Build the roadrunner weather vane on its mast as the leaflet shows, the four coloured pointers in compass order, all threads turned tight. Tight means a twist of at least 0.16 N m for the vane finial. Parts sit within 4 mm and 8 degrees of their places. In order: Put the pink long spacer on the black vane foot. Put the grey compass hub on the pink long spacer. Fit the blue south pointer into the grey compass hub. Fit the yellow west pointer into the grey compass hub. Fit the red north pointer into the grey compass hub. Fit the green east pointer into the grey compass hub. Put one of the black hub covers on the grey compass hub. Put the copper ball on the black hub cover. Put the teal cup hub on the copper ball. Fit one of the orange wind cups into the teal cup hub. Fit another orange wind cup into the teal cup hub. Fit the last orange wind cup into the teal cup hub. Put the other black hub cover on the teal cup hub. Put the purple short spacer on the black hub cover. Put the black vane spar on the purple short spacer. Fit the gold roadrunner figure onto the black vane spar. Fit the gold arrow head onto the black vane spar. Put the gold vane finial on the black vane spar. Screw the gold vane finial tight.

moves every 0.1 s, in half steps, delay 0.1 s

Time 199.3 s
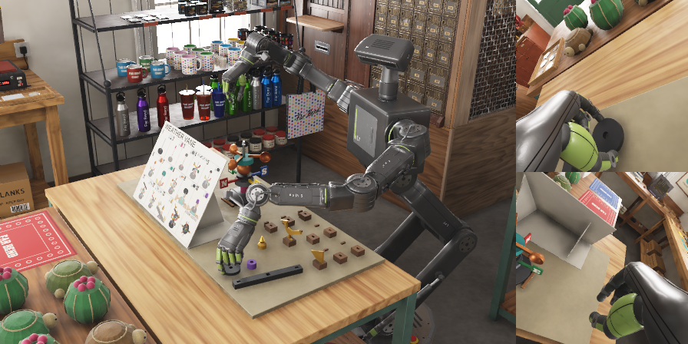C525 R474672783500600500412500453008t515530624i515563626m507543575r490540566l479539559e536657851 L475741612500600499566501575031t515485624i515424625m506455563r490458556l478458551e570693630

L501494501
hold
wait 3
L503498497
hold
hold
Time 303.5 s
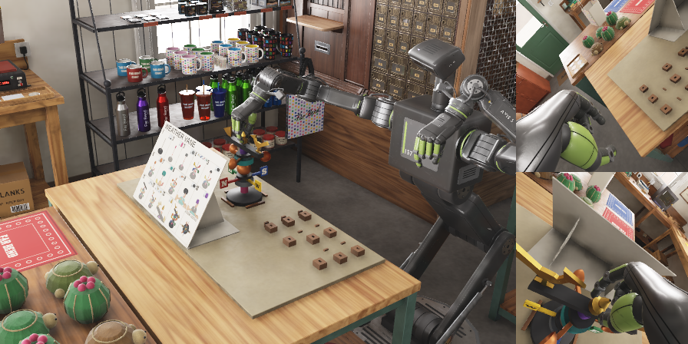C525 R484688725496600498412496453003t502535624i528562625m507544570r490541562l479540556e545668799 L610662616500600500592500540021t515478624i515428626m506457574r490460566l479461559e687656592

Rt513510497i494491496
Rt513511496i494490496
Rt512512496i494489496
Rt511513496
hold
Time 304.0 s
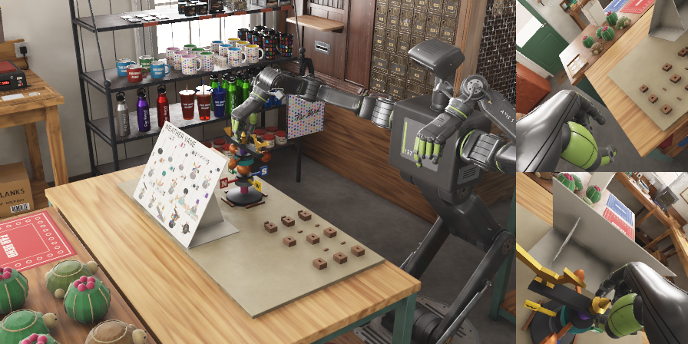C525 R484688725496600498412496453010t511530624i519566625m507544570r490541562l479540556e545668799 L610662616500600500592500540021t515478624i515428626m506457574r490460566l479461559e687656592

Rt503498500i499502500
Rt501496500i499504500
Rt499496500i501504500
Rt493498499i507501499
Rt487503500i512497500
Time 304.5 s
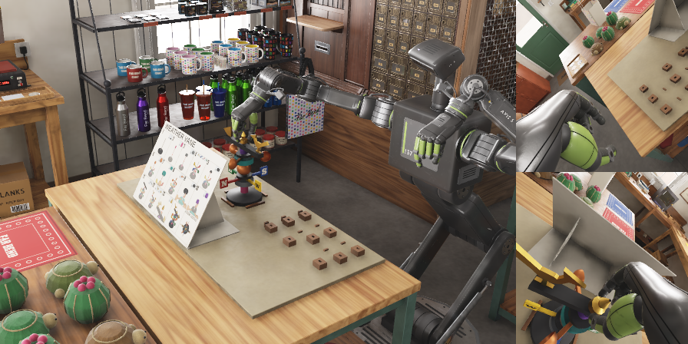C525 R484688725496600498412496453015t515527625i515570625m507544570r490541562l479540556e545668799 L610662616500600500592500540021t515478624i515428626m506457574r490460566l479461559e687656592

Rt485506500i514494500
Rt490508500i509493500
Rt499509499i502491499
Rt506512499i495489498
Rt509513498i493488497
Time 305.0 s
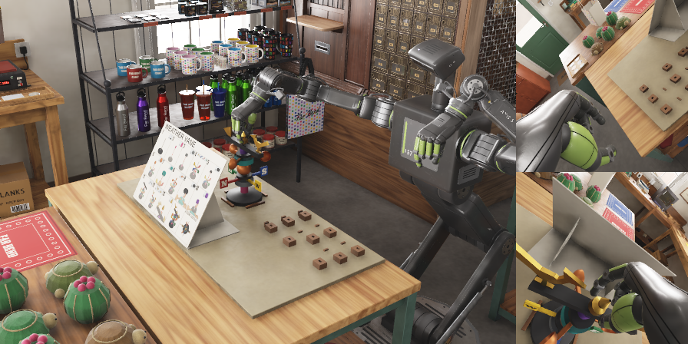C525 R484688725496600498412496453004t500534624i531563625m507544570r490541562l479540556e545668799 L610662616500600500592500540021t515478624i515428626m506457574r490460566l479461559e687656592

Rt511509499i495491497
Rt511508499i495491497
Rt512508498
Ri494491496
Rt512510497i493491496
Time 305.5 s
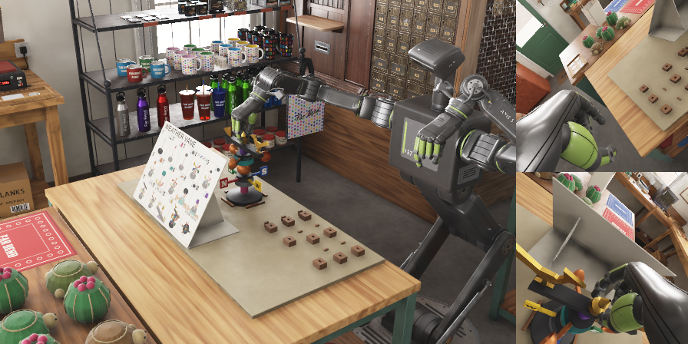C525 R484688725496600498412496453004t503534625i527562625m507544570r490541562l479540556e545668799 L610662616500600500592500540021t515478624i515428626m506457574r490460566l479461559e687656592

Rt512511496i493490496
Rt512512496i494489496
Rt511513496i495488496
hold
Rt504500500i498501500
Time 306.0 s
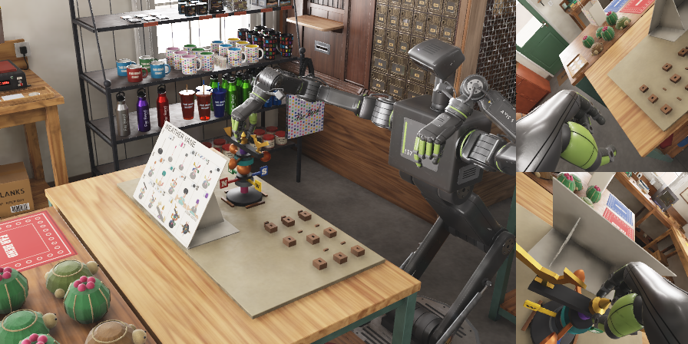C525 R484688725496600498412496453010t512530625i517566625m507544570r490541562l479540556e545668799 L610662616500600500592500540021t515478624i515428626m506457574r490460566l479461559e687656592

Rt502497499i500503500
Rt500496499i500504500
Rt495498499i504502499
Rt489501500i510499500
Rt486505500i514495500
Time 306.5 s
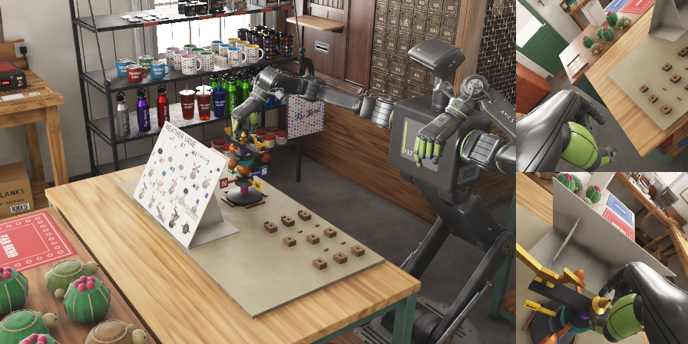C525 R484688725496600498412496453016t514526624i516571625m507544570r490541562l479540556e545668799 L610662616500600500592500540021t515478624i515428626m506457574r490460566l479461559e687656592

Rt487507500i512493500
Rt495508500i505492499
Rt504511499i498490498
Rt510513499i494488497
Rt511509500i494490498
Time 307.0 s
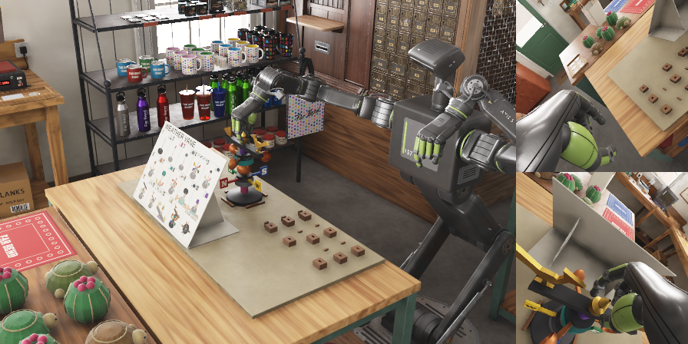C525 R484688725496600498412496453003t500535624i530561624m507544570r490541562l479540556e545668799 L610662616500600500592500540021t515478624i515428626m506457574r490460566l479461559e687656592

Rt511508499
Ri494491497
Rt512508498i494491496
Rt512509497i493491496
Rt513510497i494490496
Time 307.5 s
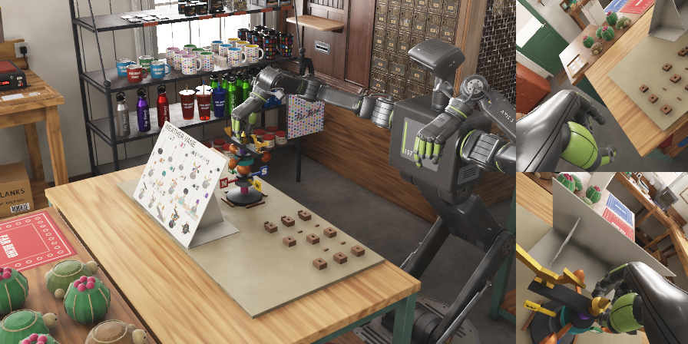C525 R484688725496600498412496453005t503534624i526563625m507544570r490541562l479540556e545668799 L610662616500600500592500540021t515478624i515428626m506457574r490460566l479461559e687656592

Rt512511496i494489496
Rt511512496i495488496
Rt510513496
Rt505500500i497500500
Rt503498500i499503500
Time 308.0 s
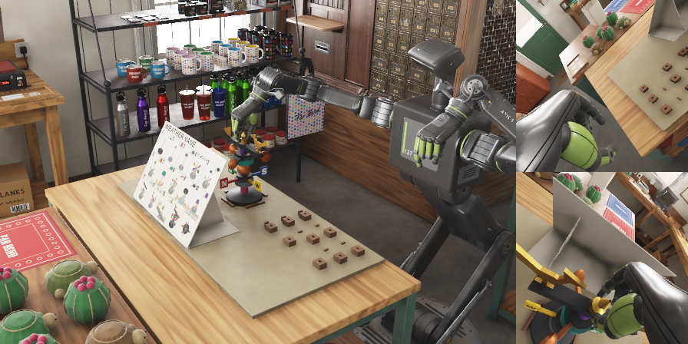C525 R484688725496600498412496453011t513530624i516566625m507544570r490541562l479540556e545668799 L610662616500600500592500540021t515478624i515428626m506457574r490460566l479461559e687656592

Rt501496499i499504499
Rt498497499i502503499
R502498500t492499500i508500500
Rt486504500i513496500
Rt485507500i513493500
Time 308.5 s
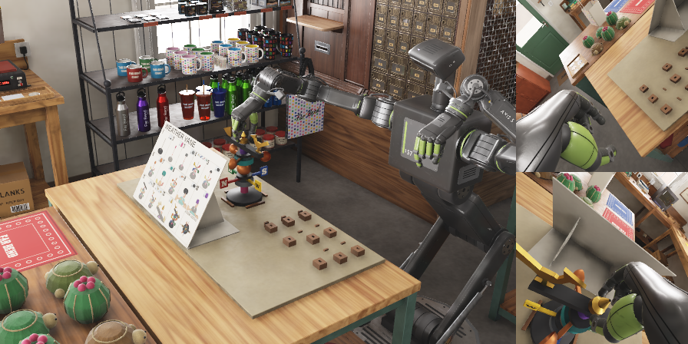C525 R484688725496600498412496453017t512526624i518571625m507544570r490541562l479540556e545668799 L610662616500600500592500540021t515478624i515428626m506457574r490460566l479461559e687656592

Rt492508500i508493500
Rt501510500i501491499
Rt508512499i495488498
Rt510512498i493488497
Rt511508499i494491497
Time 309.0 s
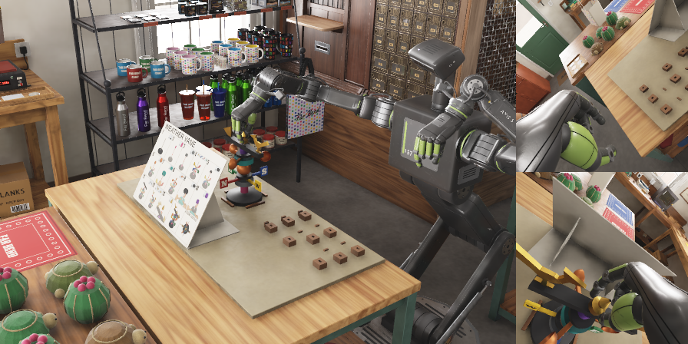C525 R484688725496600498412496453002t501535624i530561625m507544570r490541562l479540556e545668799 L610662616500600500592500540021t515478624i515428626m506457574r490460566l479461559e687656592

hold
Rt511508498i494491496
Rt512509497i494491496
Rt512510497i493491496
Rt512511496i494490496
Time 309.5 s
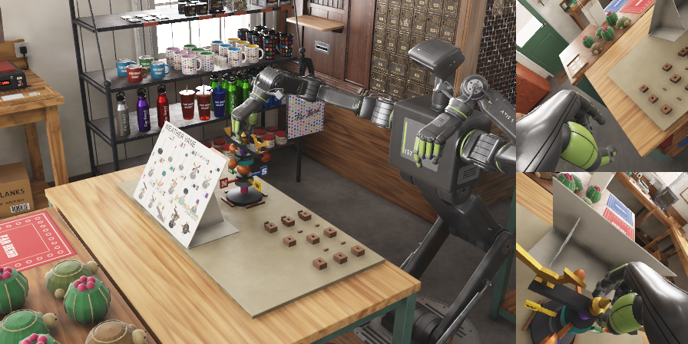C525 R484688725496600498412496453006t505533624i525563625m507544570r490541562l479540556e545668799 L610662616500600500592500540021t515478624i515428626m506457574r490460566l479461559e687656592

Rt512512496i495489496
Rt511513496i496488496
hold
Rt503499500i497501500
Rt501496500i499504500
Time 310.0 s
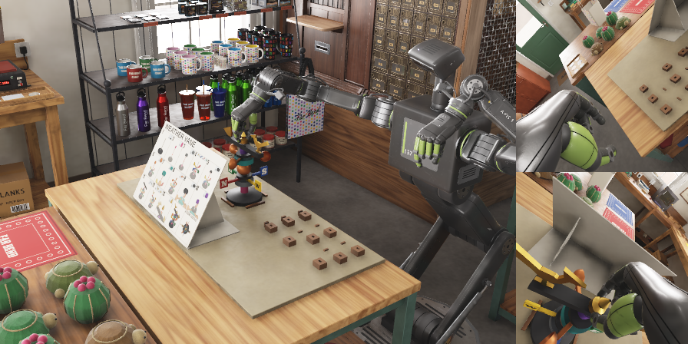C525 R484688725496600498412496453011t515530624i516567625m507544570r490541562l479540556e545668799 L610662616500600500592500540021t515478624i515428626m506457574r490460566l479461559e687656592

Rt499496500i500504500
Rt494498499i505501499
Rt488502500i511498500
Rt485506500i514494500
Rt489508500i511493500
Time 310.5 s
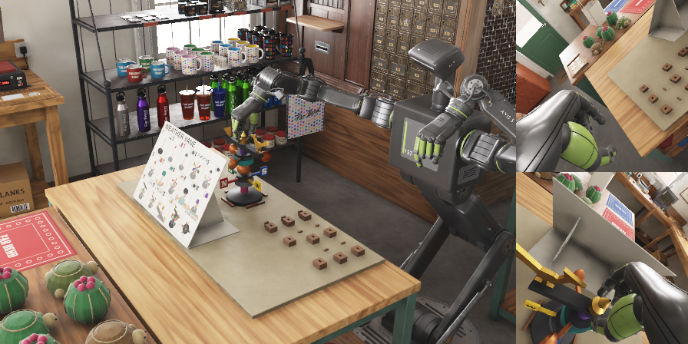C525 R484688725496600498412496453015t509527624i521570625m507544570r490541562l479540556e545668799 L610662616500600500592500540021t515478624i515428626m506457574r490460566l479461559e687656592

Rt497509499i504492499
Rt506511499i497490498
Rt510512498i494488497
Rt511508499
Ri495491497
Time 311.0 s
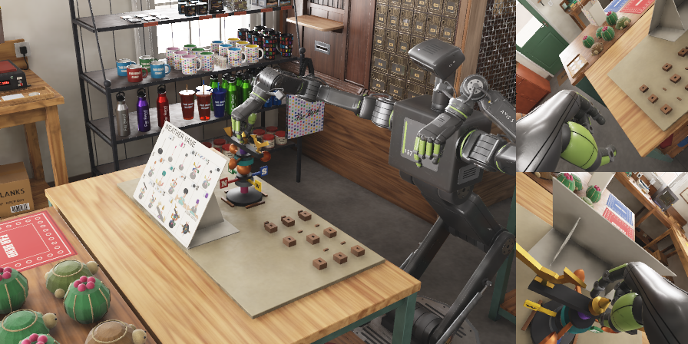C525 R484688725496600498412496453002t501536624i529561624m507544570r490541562l479540556e545668799 L610662616500600500592500540021t515478624i515428626m506457574r490460566l479461559e687656592

Rt511508499i494491497
Rt511509498i493491497
Rt512509497i493491496
Rt513510497i493490496
Rt513511496i494489496
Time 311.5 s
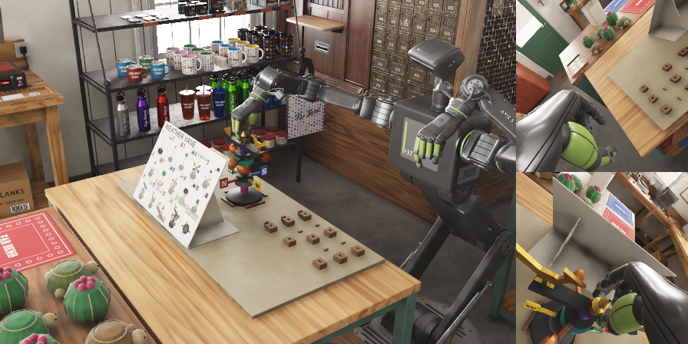C525 R484688725496600498412496453006t505533624i524564625m507544570r490541562l479540556e545668799 L610662616500600500592500540021t515478624i515428626m506457574r490460566l479461559e687656592

Rt512512496i495488496
Ri497488496
Rt504500500i497500500
Rt502497500i499503500
Rt501496500i500504500
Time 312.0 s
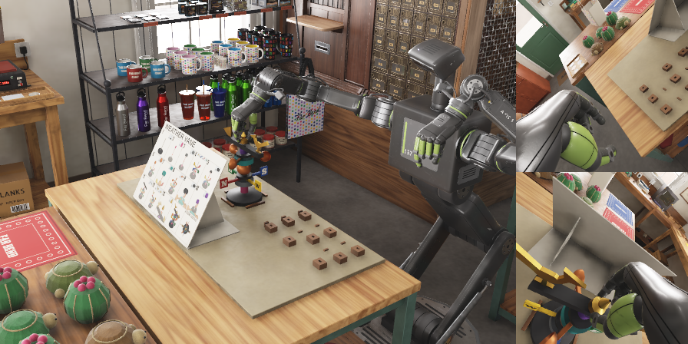C525 R484688725496600498412496453011t515529624i515567625m507544570r490541562l479540556e545668799 L610662616500600500592500540021t515478624i515428626m506457574r490460566l479461559e687656592

Rt497497499i503502499
Rt491500500i509500500
Rt485505500i513496500
Rt486507500i513493500
Rt493508499i506492499
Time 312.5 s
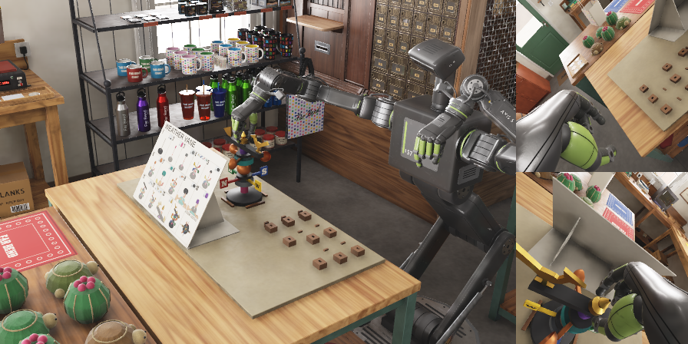C525 R484688725496600498412496453015t506527624i524569625m507544570r490541562l479540556e545668799 L610662616500600500592500540021t515478624i515428626m506457574r490460566l479461559e687656592

Rt502510499i499490498
Rt509513499i494488497
Rt510512499i494488497
Rt511508499i495491497
Rt511508499i494491497
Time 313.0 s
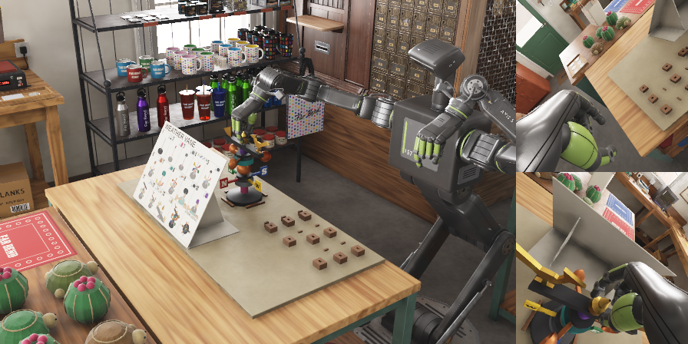C525 R484688725496600498412496453002t501536624i529561625m507544570r490541562l479540556e545668799 L610662616500600500592500540021t515478624i515428626m506457574r490460566l479461559e687656592

Rt512508498i494491497
Rt512509497i493491496
Rt513510496i494491496
Rt512511496i494490496
Rt511513496i495489496
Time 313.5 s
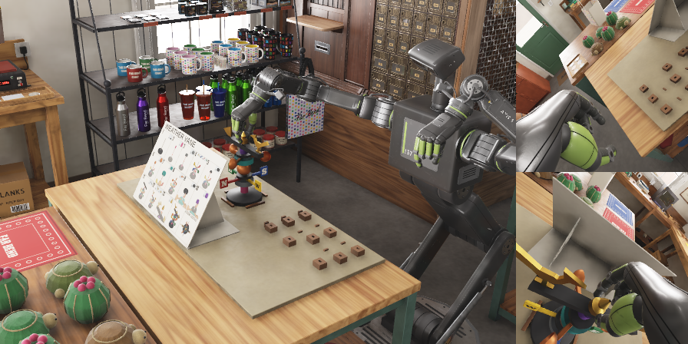C525 R484688725496600498412496453008t507531624i523565625m507544570r490541562l479540556e545668799 L610662616500600500592500540021t515478624i515428626m506457574r490460566l479461559e687656592

Rt510513496i496488496
Rt508514496
Rt502499500i498501500
Rt500496500i499504500
Rt498496500i501503500
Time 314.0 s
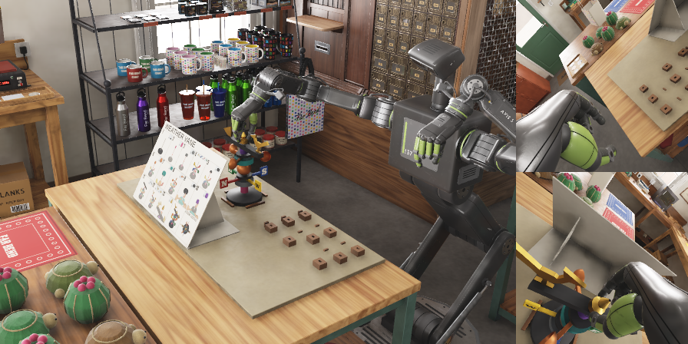C525 R484688725496600498412496453011t516529624i515568625m507544570r490541562l479540556e545668799 L610662616500600500592500540021t515478624i515428626m506457574r490460566l479461559e687656592

Rt493498500i507501500
Rt487503500i512497500
Rt485507500i514494500
Rt490508499i509493499
Rt499509499i502491499
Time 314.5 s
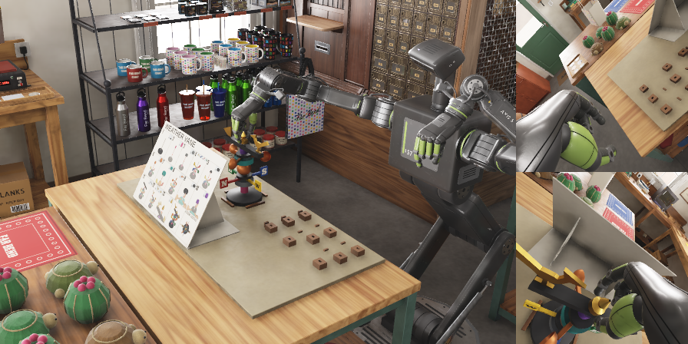C525 R484688725496600498412496453012t503529625i527568625m507544570r490541562l479540556e545668799 L610662616500600500592500540021t515478624i515428626m506457574r490460566l479461559e687656592

Rt507511499i496489498
Rt510513498i494488497
Rt511508499i494491497
hold
Rt511508499i494492497
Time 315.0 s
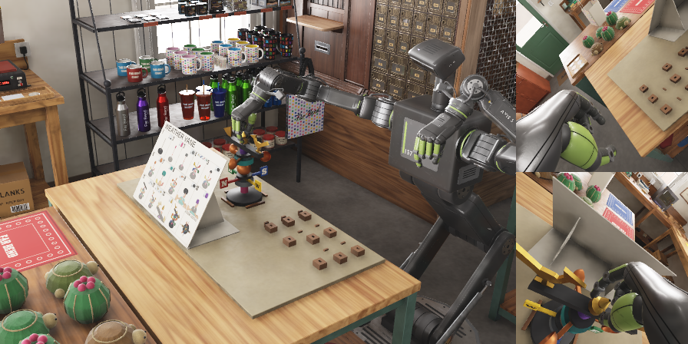C525 R484688725496600498412496453002t501536624i529561625m507544570r490541562l479540556e545668799 L610662616500600500592500540021t515478624i515428626m506457574r490460566l479461559e687656592

Rt512509498i494491497
Rt512509497i493491496
Rt512510496i494490496
Rt511512496i494489496
Rt510513496i496488496
